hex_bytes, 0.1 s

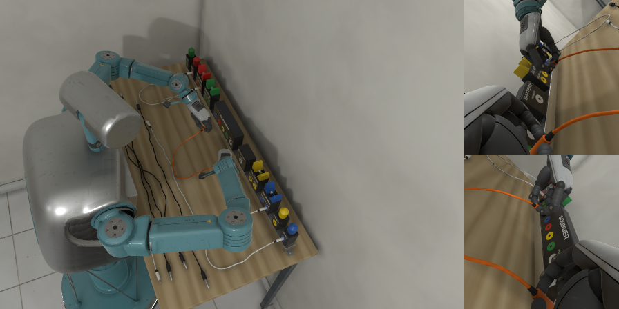R 108 1207 832, 13 98 13, 0 -13 99, 0, tips 18 36 105, 21 56 108, 7 45 63. L 25 1204 1013, 27 96 -10, -71 27 66, 1, tips 18 -35 106, 19 -56 108, 6 -45 63. Base. Camera 1295, 9 80 60, 99 -11 0

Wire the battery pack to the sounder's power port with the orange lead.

7C684B8387D681774DFF88008008008008008008008008007EC77B8518408228A9FFF8008008007FE80D7FF800800800800800800
